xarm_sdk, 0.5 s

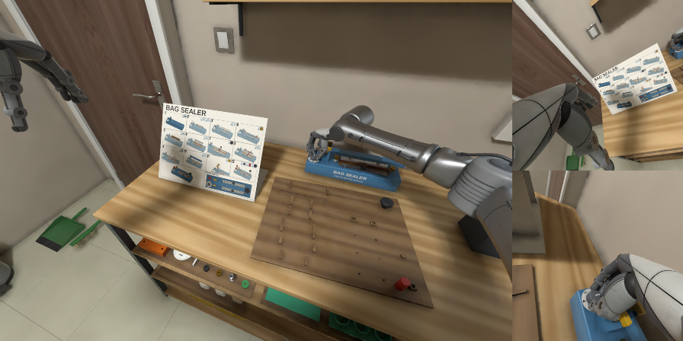R 822 -195 82, 0 6 -100, 87 48 3, 15, tips 16 35 134, 25 67 135, 6 65 134, -11 46 60. L 471 400 414, 0 0 -100, -100 0 0, 104, tips 9 10 133, 25 -112 135, 6 -113 135, -11 -113 131. Base. Camera 138 6 566, 76 4 -65, 6 -100 0
right.set_servo_cartesian([821.8, -194.9, 81.9, 178.3, -3.0, 119.0])
right.set_gripper_position(124)
right.move_thumb(16.0, 34.7, 133.7)
right.move_index(25.1, 66.9, 135.4)
right.move_middle(5.7, 65.2, 134.2)
right.move_ring(-10.8, 46.3, 60.0)
left.set_servo_cartesian([471.4, 400.0, 414.2, 180.0, -0.1, -90.0])
left.set_gripper_position(850)
left.move_thumb(8.8, 10.0, 133.1)
left.move_index(24.9, -112.4, 134.9)
left.move_middle(6.5, -112.6, 135.3)
left.move_ring(-11.3, -113.3, 131.3)
base.move(0.0, 0.0, 0.0)

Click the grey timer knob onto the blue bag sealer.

right.set_servo_cartesian([821.6, -196.0, 66.4, 178.7, -3.0, 119.0])
right.set_gripper_position(5)
right.move_thumb(19.0, 65.5, 120.7)
right.move_index(22.5, 49.7, 128.9)
right.move_middle(5.6, 53.0, 128.2)
right.move_ring(-10.8, 46.1, 60.2)
left.set_servo_cartesian([472.1, 400.1, 413.6, 179.9, 0.0, -90.0])
